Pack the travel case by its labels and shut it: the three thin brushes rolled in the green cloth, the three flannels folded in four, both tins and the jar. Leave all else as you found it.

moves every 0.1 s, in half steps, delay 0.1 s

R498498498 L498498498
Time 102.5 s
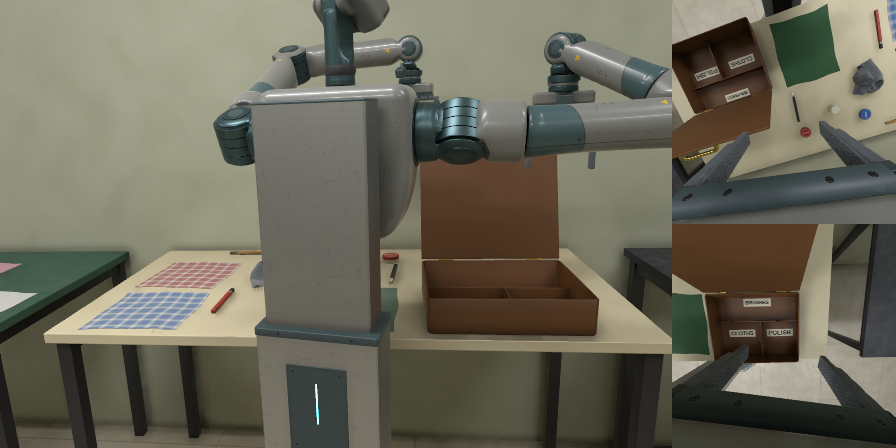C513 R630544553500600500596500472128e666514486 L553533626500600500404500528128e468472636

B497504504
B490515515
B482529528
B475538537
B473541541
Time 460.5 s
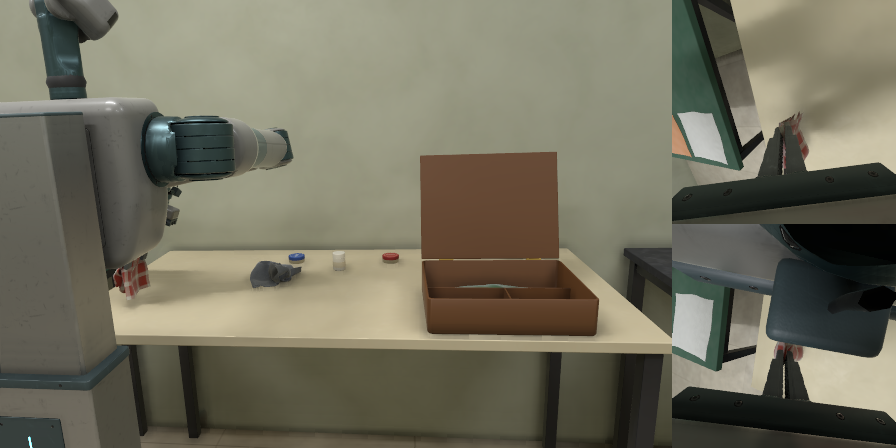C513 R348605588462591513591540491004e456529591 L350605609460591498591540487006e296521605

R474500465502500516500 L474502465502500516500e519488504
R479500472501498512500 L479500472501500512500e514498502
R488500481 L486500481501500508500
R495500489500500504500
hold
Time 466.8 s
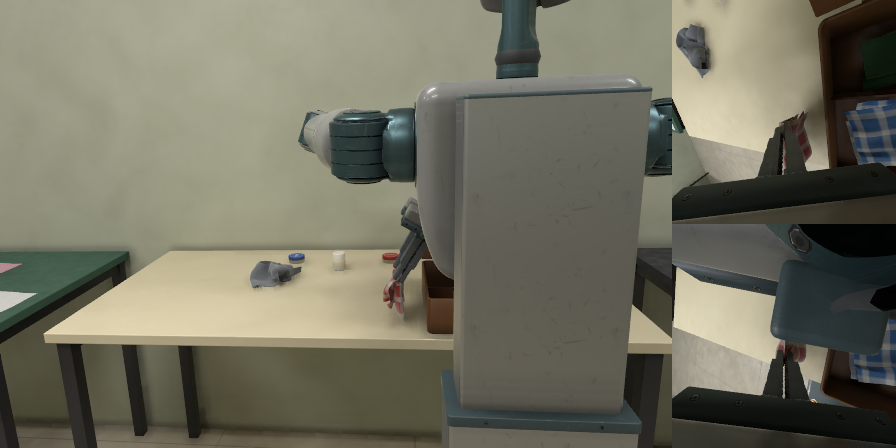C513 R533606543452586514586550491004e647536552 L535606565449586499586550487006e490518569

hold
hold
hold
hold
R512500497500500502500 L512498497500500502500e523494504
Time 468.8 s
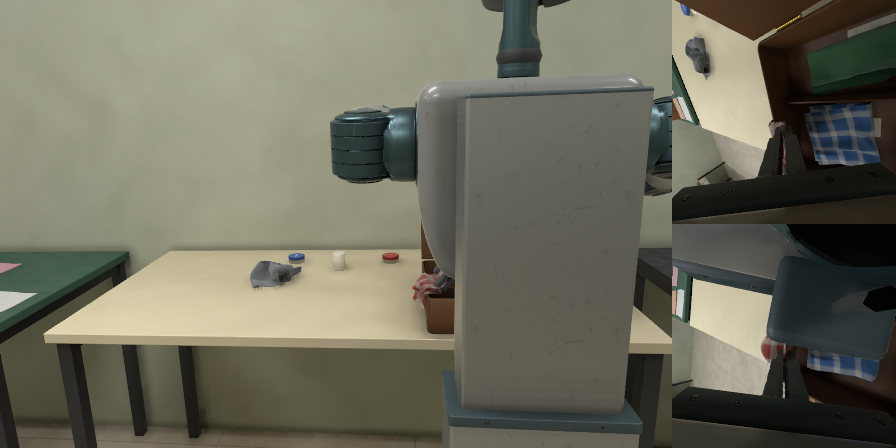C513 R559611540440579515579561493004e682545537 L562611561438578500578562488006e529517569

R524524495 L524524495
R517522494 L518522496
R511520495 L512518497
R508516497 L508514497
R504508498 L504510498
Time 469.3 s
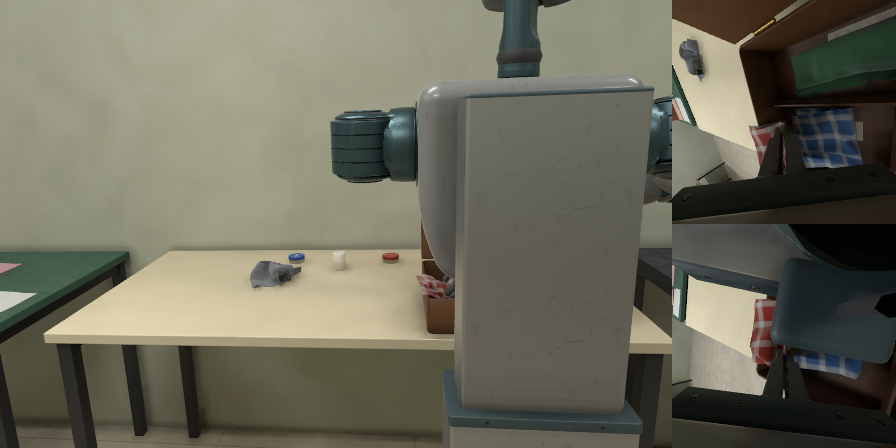C513 R564616539440579515579561492004e687548533 L567616561438578500578562487006e535522568

hold
hold
hold
hold
hold
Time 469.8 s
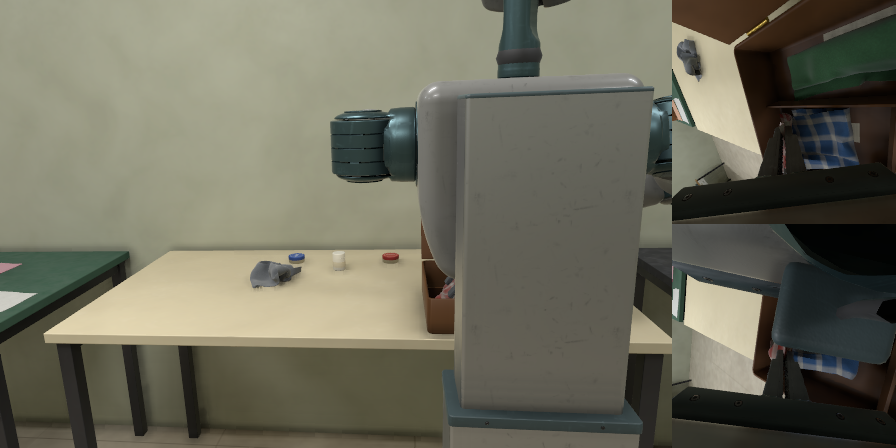C513 R565617539440579515579561492004e688549532 L568617561438578500578562487006e536523567

R496500498 L496496498
R494500499 L494496499
hold
hold
hold
hold
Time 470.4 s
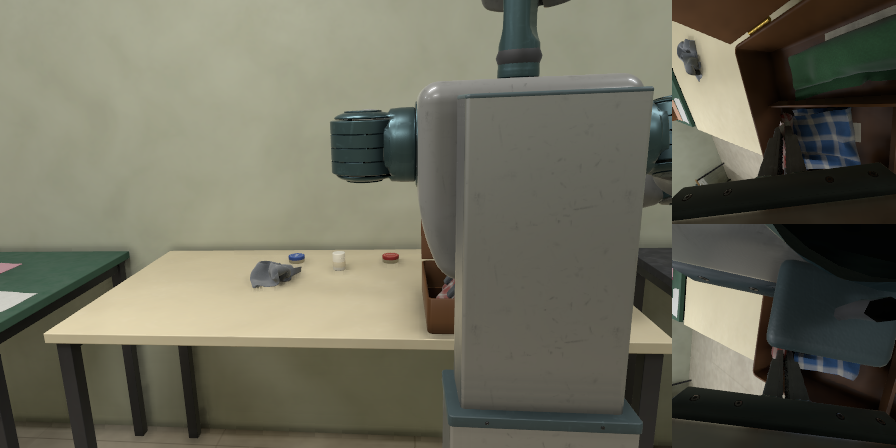C513 R564617539440579515579561492004e687549533 L567617561438578500578562487006e535523567

R506502497 L506502497
R514506496 L514506498
R523510493500498502500e525492485 L522512496
R529512493 L528514495
R531514493 L532516495
R532516495 L534516494
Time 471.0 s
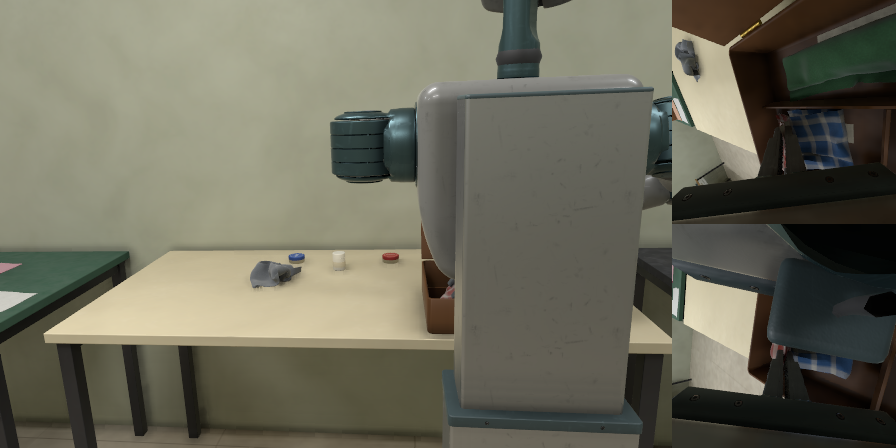C513 R568619539440578515578562493004e691549530 L570619560438578500578562487006e538525567

R532518495 L532518495502500498500
R529518493 L530518495
R527518493 L526518495
R521518494 L522516496
R518516496 L518516496
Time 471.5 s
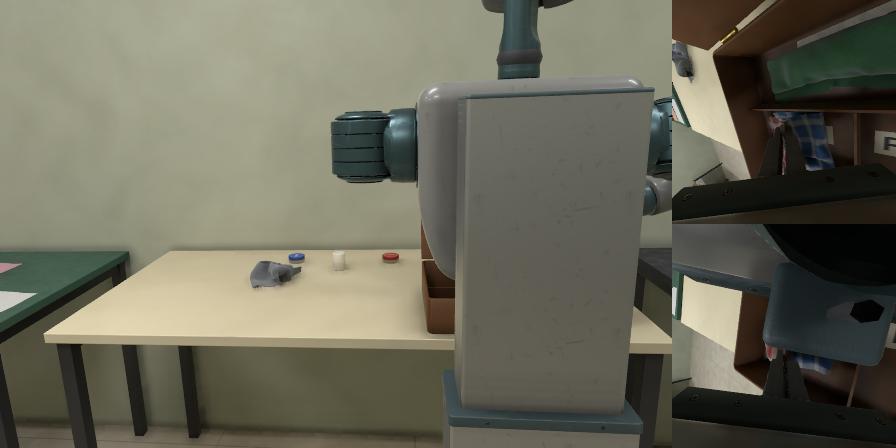C513 R575623538439578515578562493004e697549525 L577623560438579500578561488006e545529564

R514514496 L514514498
R510512497 L510512499
R508510495 L508510497
hold
R502502498
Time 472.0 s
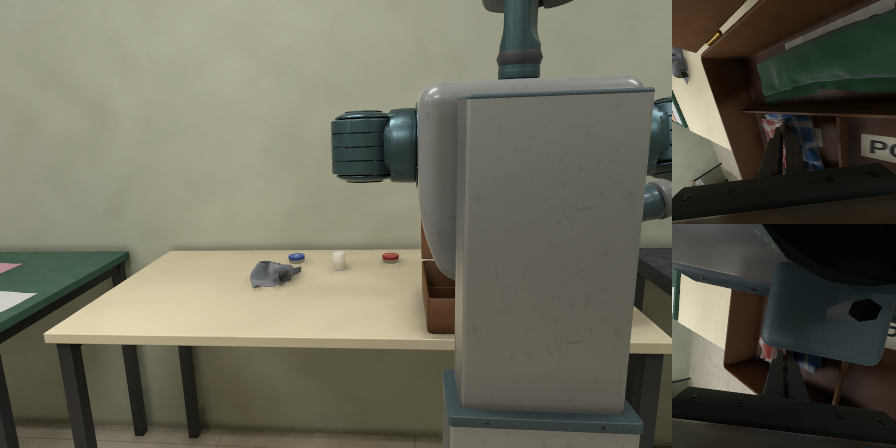C513 R578626538439578515578562493004e700550523 L581626559438579500578561488006e548531563

R500500498
hold
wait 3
R498494498500500500514 L500494500500500502515
R500492498500500500523 L500490500500500502521
R506486497 L506486497
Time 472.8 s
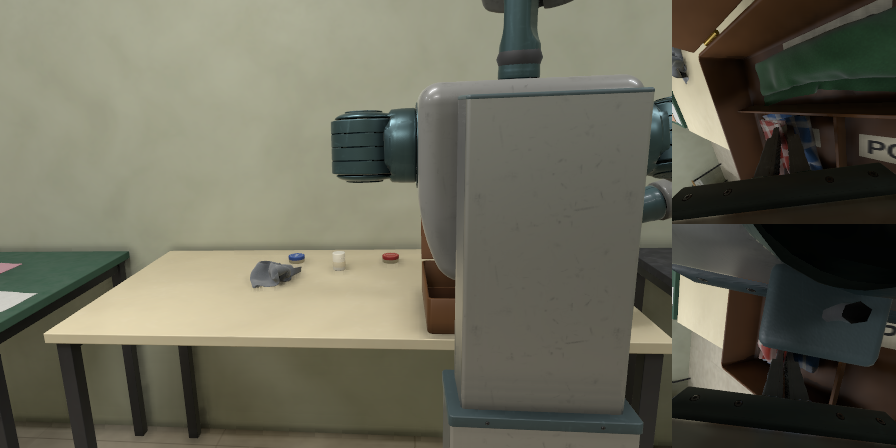C513 R579626538439578515578562493011e700550522 L581626559438579501578561488021e549532563

R512482497500502498500 L514480496
R521476494 L524476495
R529472493 L532472495500500500503
R537470492e532454482 L536470494
R540466494500500498505e532448482 L538466494500500498500
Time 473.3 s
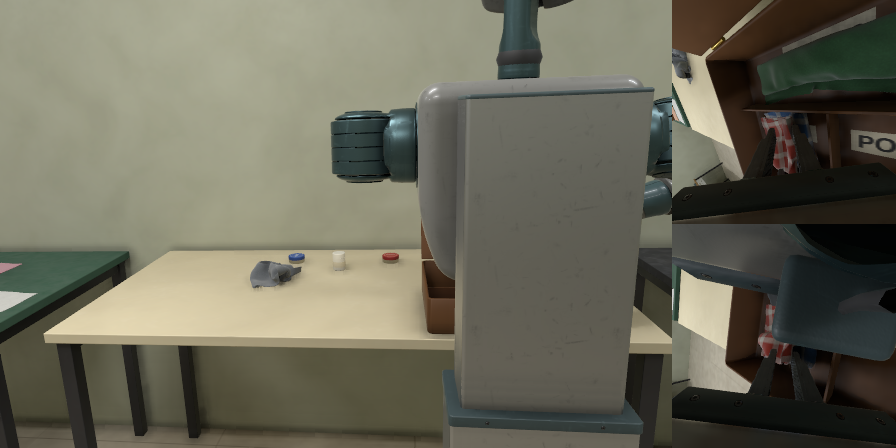C513 R582623537440579515579561492027e703546520 L585623559438578500578562488030e552530561

R536462494499500494500 L536462494499500494500
R530458495497500490500 L529458493499500490500
R521454494496500484500 L523454493498500484500
R516452496498500480500 L516452496498500480500
R502454498497500474500 L502452500497498474500
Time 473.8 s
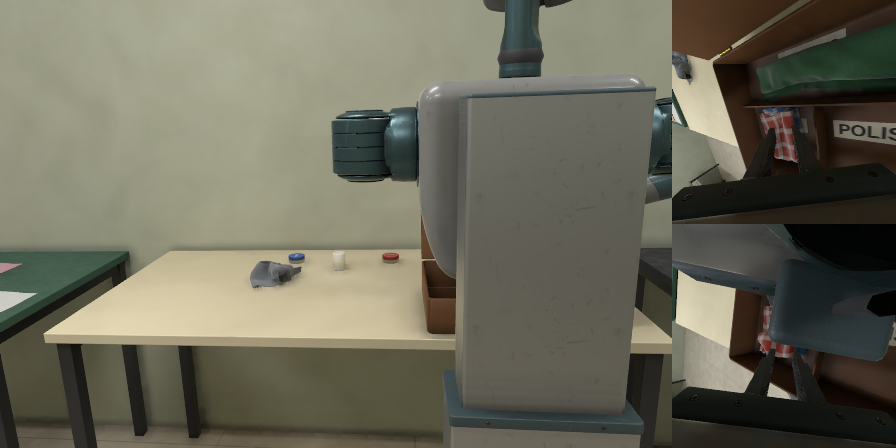C513 R590615536444581515581558491032e708536519 L593615558442581500580558487030e554525561

R490456499497500470500 L490456499497498470500
R480460500495500468503e420430579 L482458500496498468500
R478462500495500468500e412428578 L478462500495500468500
R478466500497502470494 L480466500495498472500
R482470498497502474500 L482470498495498474500
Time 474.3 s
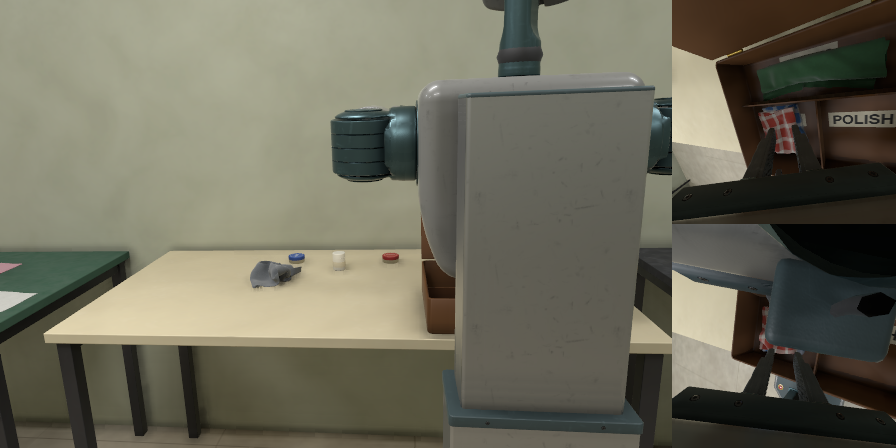C513 R589606537461591512591540490035e696522532 L591606558460591498591540487030e538516567

R484474500498500478500 L484472500498498478500
R486478500498500480500 L486476500498500482500
R488482499498500484500 L486482500498500484500
R490484499498500486500 L488486499497500488500
L492490499
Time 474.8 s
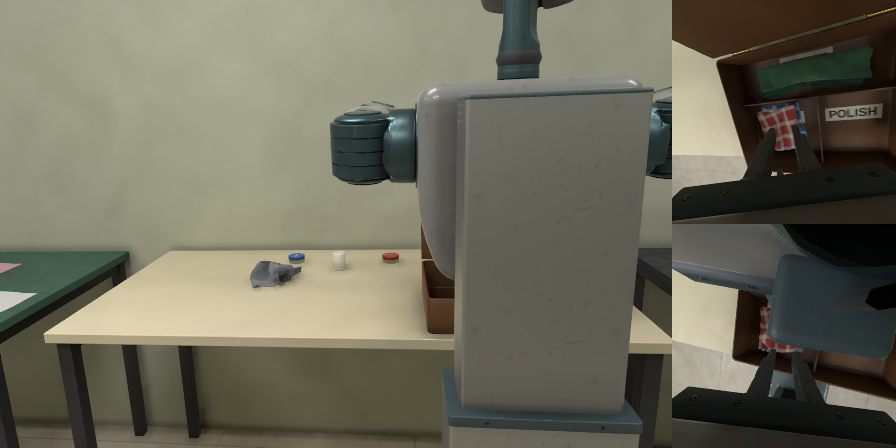C513 R585601537477597511596524489029e681512542 L588600558475597496596525487030e524513569

R496494498
L500496498500500498500
hold
hold
hold
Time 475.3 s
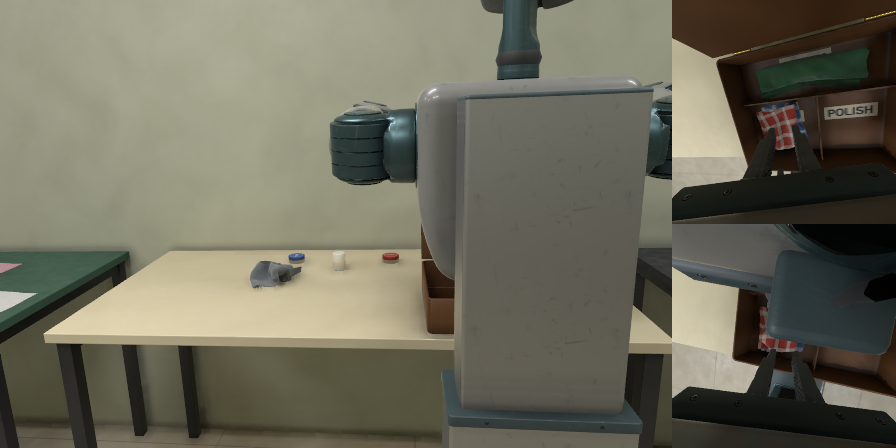C513 R585599537480598510597521489029e677510543 L588599559478597495597521487030e520513570

B500502500
B500507500
B501513500
B502521500
B502528500
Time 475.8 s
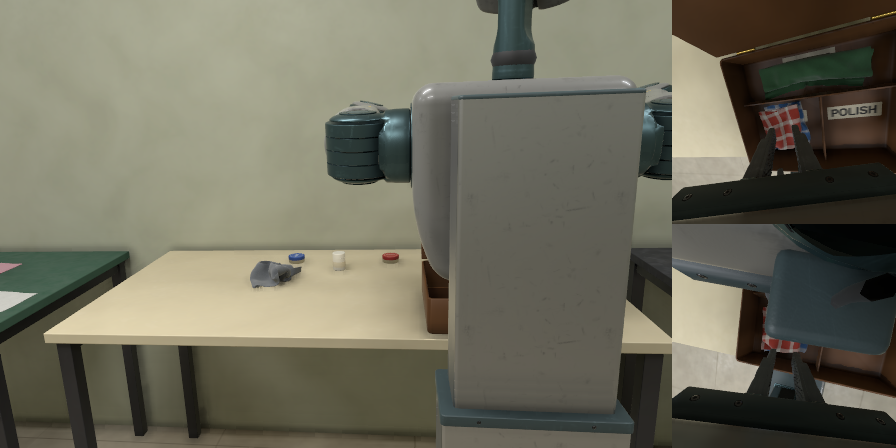C513 R581599537480597510597521489029e675510544 L584599559478597495597521487030e517513570

B503535500
B503541500
B504547500
B504552500
B504557500
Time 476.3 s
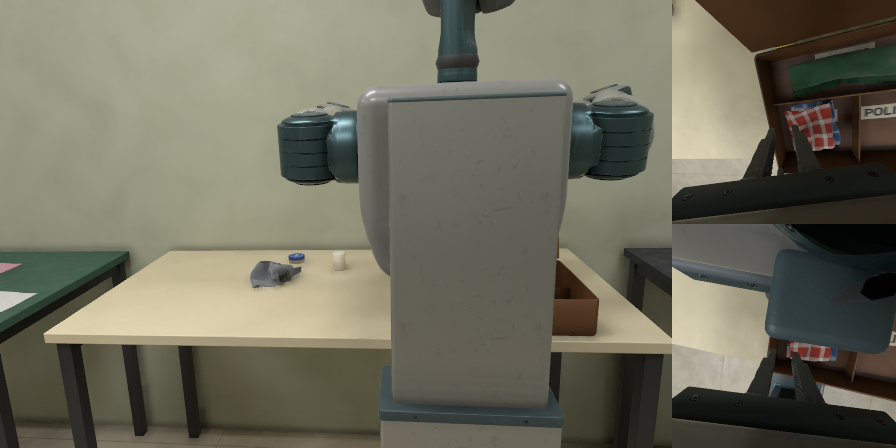C513 R559599542480597510597521489029e655510548 L562599564478597495597521487030e497513574

B504561500
B505565500
B506568500
B506569500
B505570500
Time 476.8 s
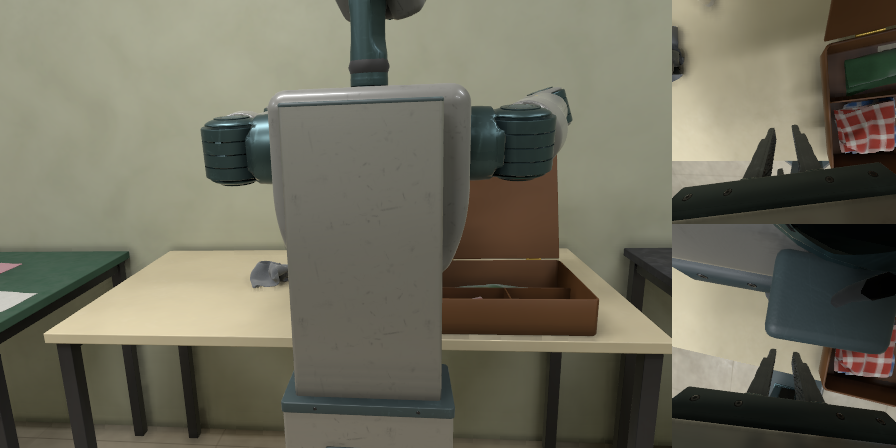C513 R525599549480597510597521489029e621510555 L528599571478597495597521487030e464513581

B505571500
B505572500
B506571500
B506569500
B505566500
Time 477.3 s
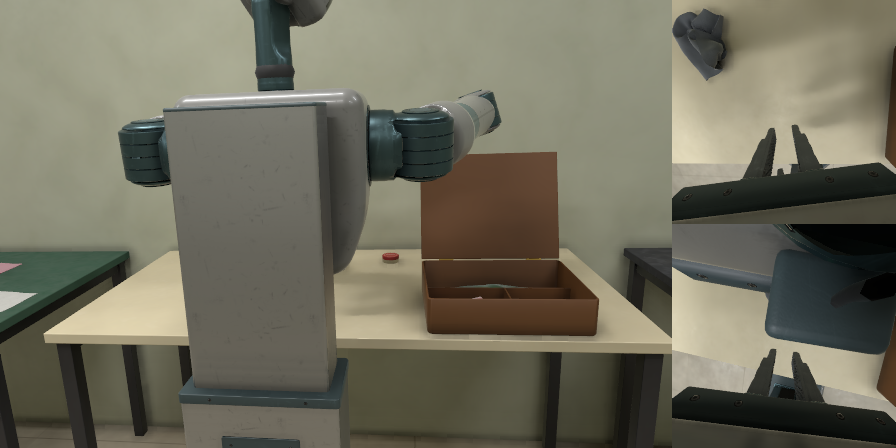C513 R487599557480598510597521489029e583510563 L489599579478598495597521486030e426513589

B504563500
B504559500
B504555500
B504550500
B504545500
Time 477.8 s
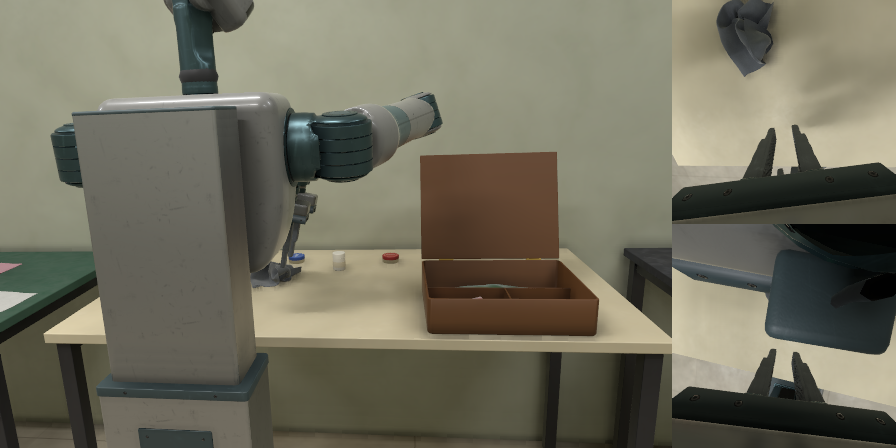C513 R454599563480598510597521489029e550510569 L457599585478598495597521486030e393513596

B503538500
B502532500
B502525500
B502518500
B501511500
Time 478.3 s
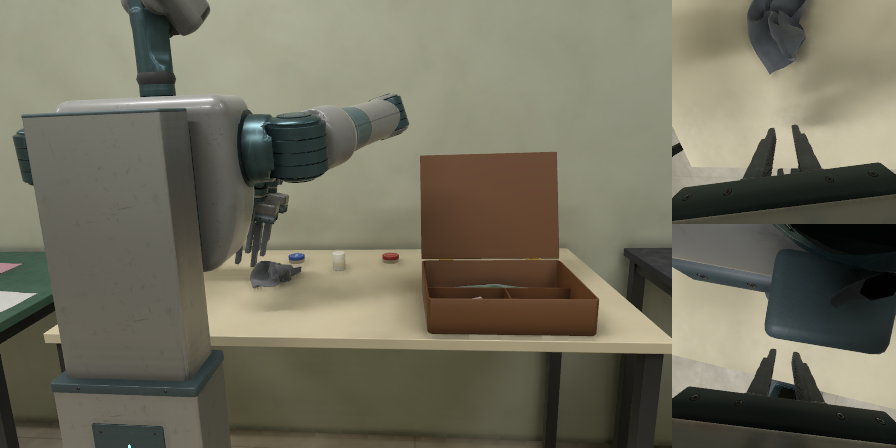C513 R436599567481598510597521489029e530510574 L439599589479598495597521487030e373513600

hold
hold
R504498498500500500504 L500498498500502500500
R502498502 L485498510499508494500
R501498506500500496500 L464500522497514490500
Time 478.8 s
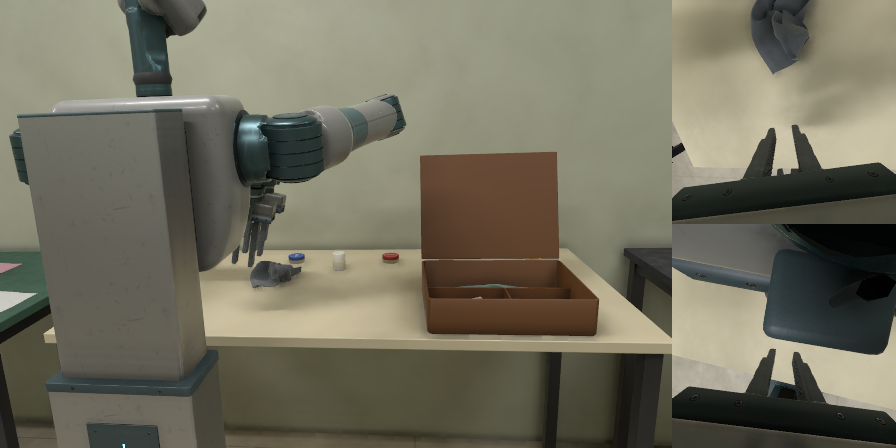C513 R435599568480598510597521489033e528510574 L438599589478598495597521486030e370513601

R501498510499498494497 L445500534496522484500
R503498512499498494500 L434500541496528480500
R506500513499498494500 L429500546496532478500
R508500515499498492500 L427500548495534476504
R509498523499498492500 L429502546498536478500
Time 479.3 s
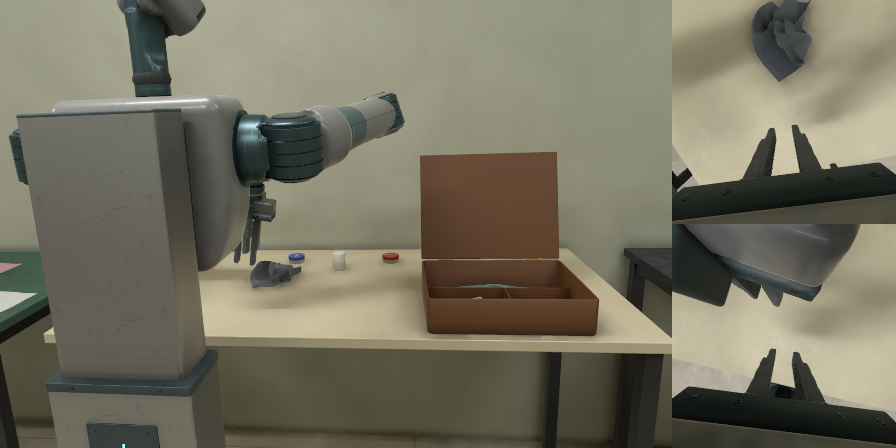C513 R436600570484598509598517489030e527508574 L426600598490599495594508468030e352514601

R512498533499498492503 L434504543500538480500
R513498547499498494500 L442506537502538482497
R514500557497496494500 L449506532502538486500
R515500567497496494500 L457508527503540488500
R516500571497494494500e500492500 L460508524503540488500
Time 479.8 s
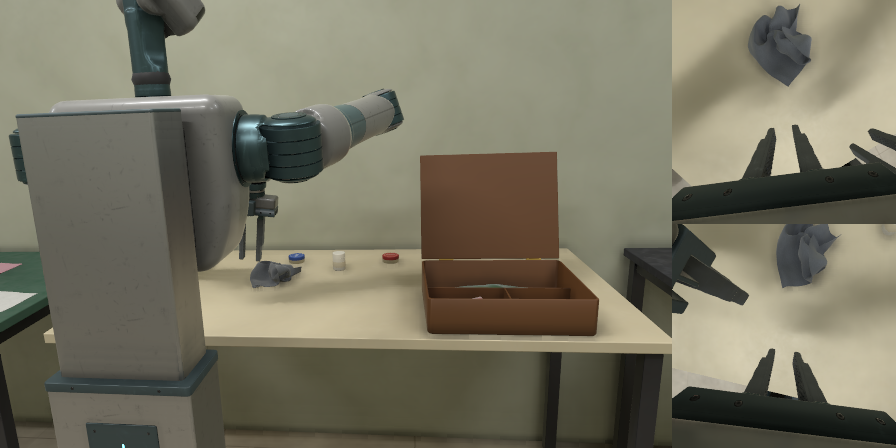C513 R439600579489599507599512491033e527506574 L413601606503600496582495443031e330518597

R518498572e496494500 L460508524505540487500
R516498575500494496503 L460508524505540487500
R516500573499496494500 L460508522507540487505
R516500575499496494500 L460510522507540489500
R517500577499496494500 L460508522507540489500
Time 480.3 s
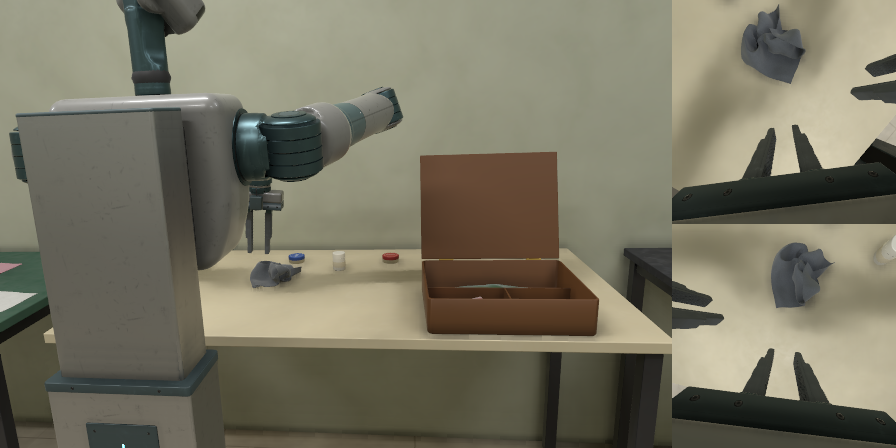C513 R442600595492600505600508495036e526505574 L405603612511599497561491421036e318520592

R517500583499494494503 L462510524507540489497
R518504593497494494500 L466514522507538489500
R515506603497492494500 L472518519507536489500
R514508609498494496500 L478522517505530491500
R512508607500494496500e450520522 L484522516505524491500
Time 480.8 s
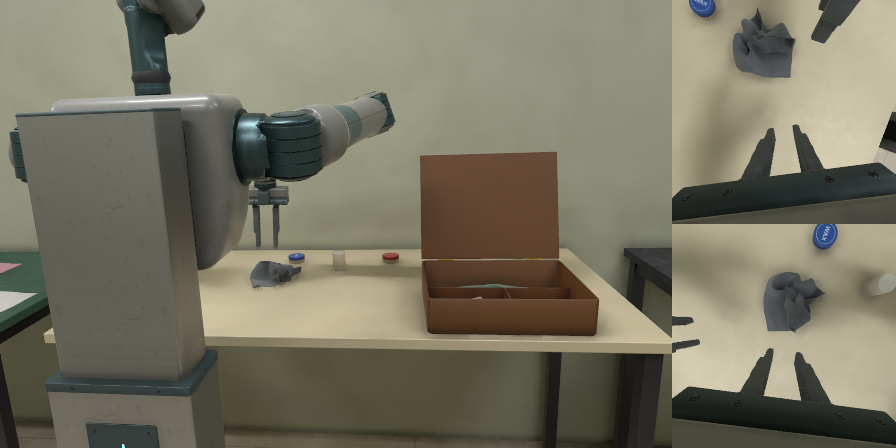C513 R445601615496600503600504499039e522508577 L397606617518598498535491407033e308524588

R511508597500494496500 L489522511503520494500e489514493
R508508588500494496505 L493518509503518494500
R506506576500496496500 L493514507503516494500
R505506564500496496500 L495512507504512496500
R506504554 L496510504504510496500
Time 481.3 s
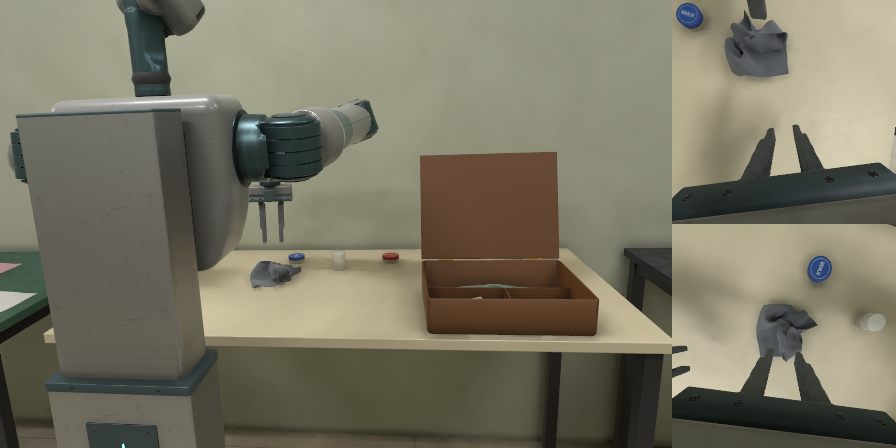C513 R447603635499600500600501503039e512512581 L395611620523597497521492403033e305527585

R505502542500498498505 L498508502502508498500
R505502526500498500505 L498504500
R503500510502498500497
hold
R502498498 L502498498
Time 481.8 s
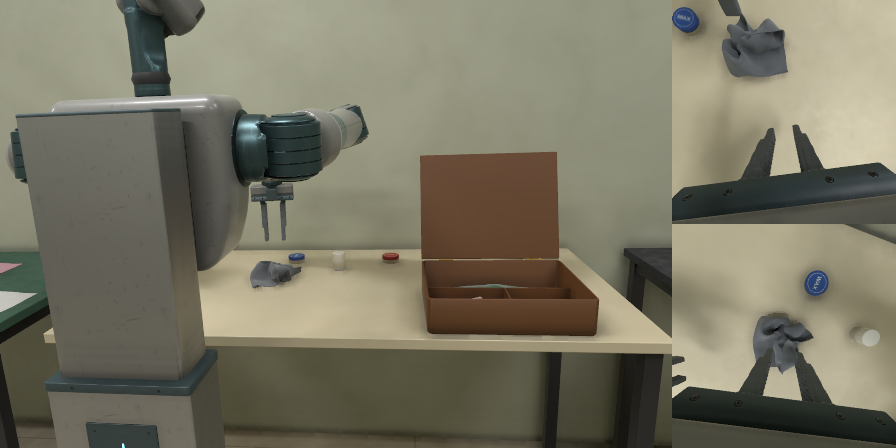C513 R448604642500600500600500505041e506515583 L394613621524597497517493402033e304528585

hold
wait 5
R504498498 L504498498
hold
L504498498
hold
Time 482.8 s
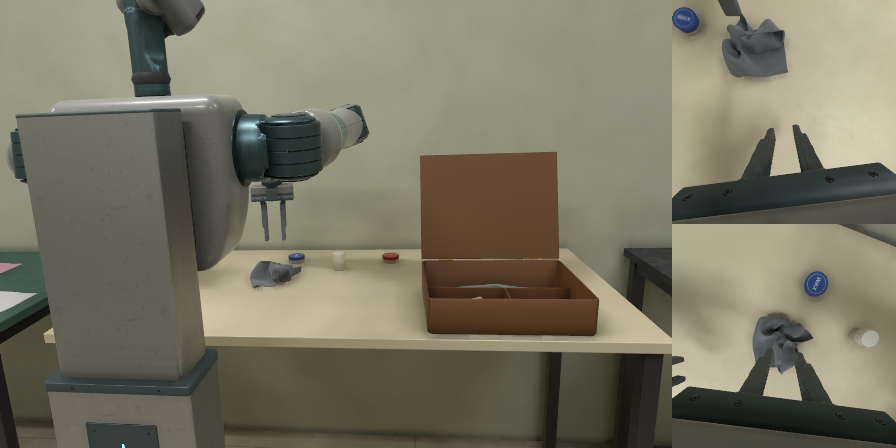C513 R448604642500600500600500505041e506515583 L394613621524597497517493402033e304528585

hold
R504508498500506500497
R506520499500514500493
R510534501500520500500
R510540503500524500495
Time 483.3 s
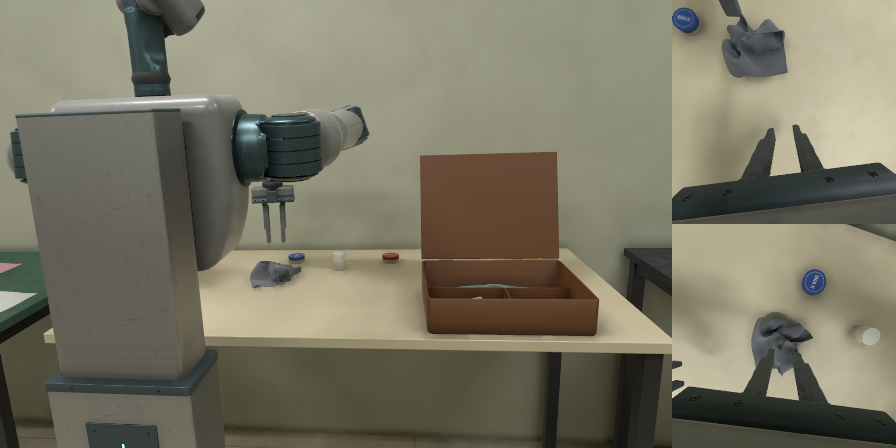C513 R448606643500600500600500501034e506516583 L394613621524597497517493402033e304528585

R512546503500524500500
R510548503500524500500
R508548501500518500500
R504544502500512500500
R504542498500508500500
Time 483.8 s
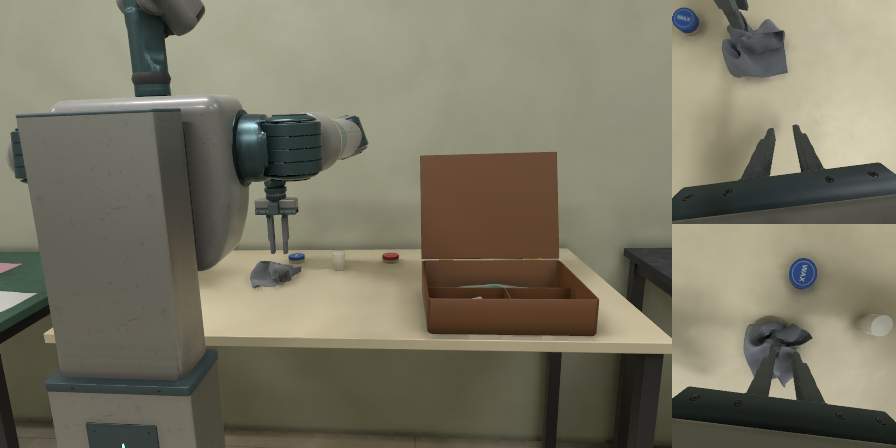C513 R450616644500600500599500485029e505522583 L394613621524597497517493402033e304528585

R502536498
R502532498500504500500
R502528498
R502522498502502500500
R502516498502502500500
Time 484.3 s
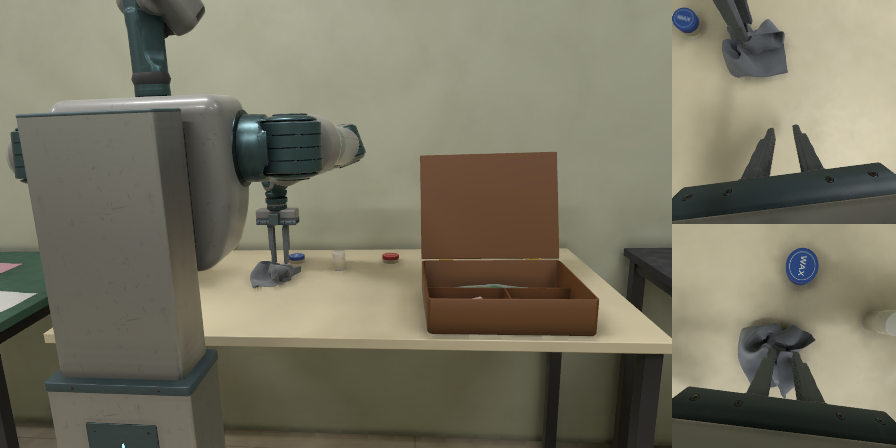C513 R450624644500600499598500481029e503527583 L394613621524597497517493402033e304528585

R502510498
hold
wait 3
R502498496
R502500496
R502502496500500500503
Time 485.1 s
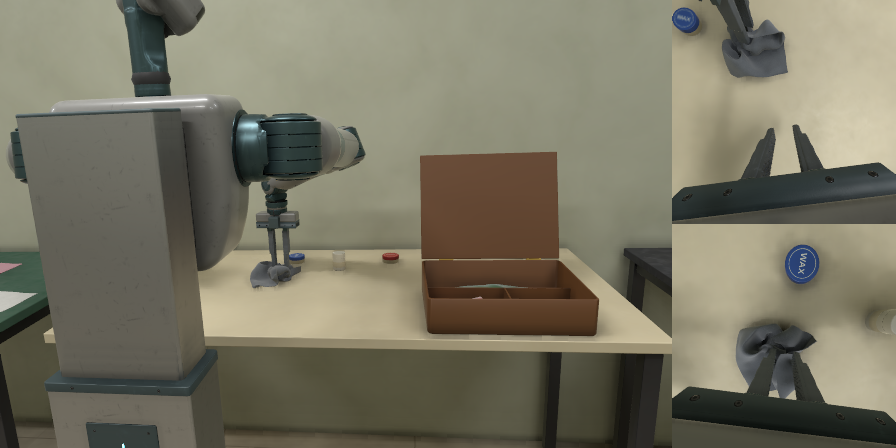C513 R450626644500600500598500480029e503529583 L394613621524597497517493402033e304528585

hold
R500502496500500500493
R500500496500500502493
R500500496500500502493
R500500498500500500493
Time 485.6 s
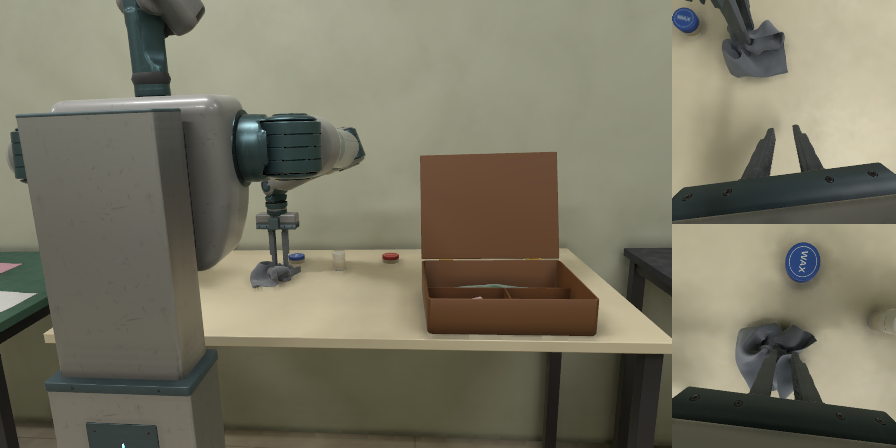C513 R450627643500600500598500480023e503529583 L394613621524597497517493402033e304528585

R498498498
R496498498500500500493
hold
R498498498502500500497
hold
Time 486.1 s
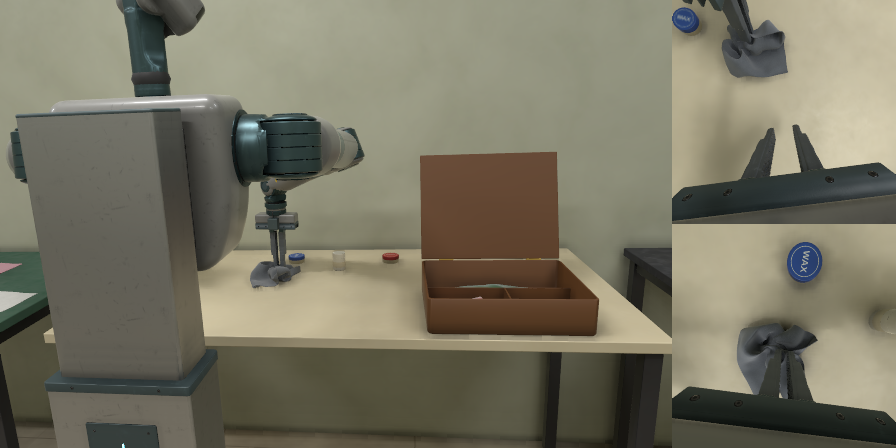C513 R449627644500600499598500480005e502529583 L394613621524597497517493402033e304528585

R500498498500500500497
hold
R498498496
hold
hold
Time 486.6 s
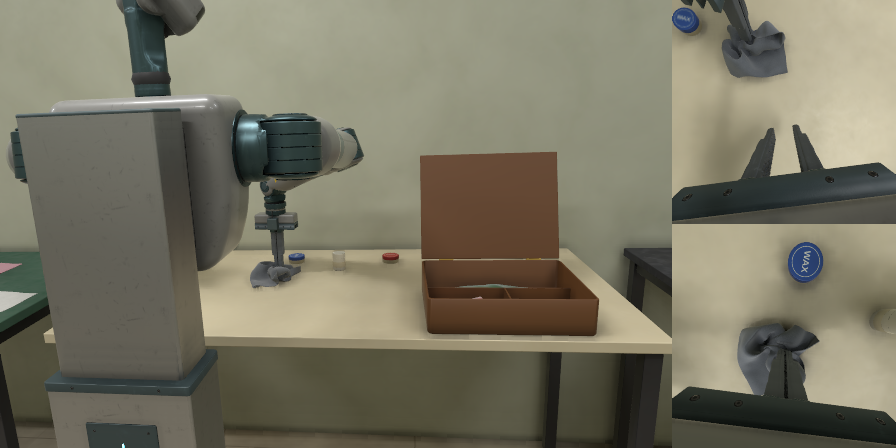C513 R449627644500600500598500480002e502529583 L394613621524597497517493402033e304528585

R502498498502500500504
hold
hold
hold
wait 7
R504486496500502500500
